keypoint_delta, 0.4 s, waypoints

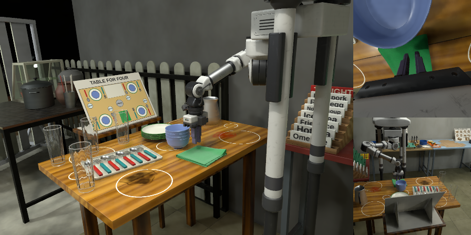R 65 421 1138, 0 100 0, 71 0 70, 16. Base. Camera 1216, -1 27 96, 100 5 0

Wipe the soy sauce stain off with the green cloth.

R498530501 B500500500
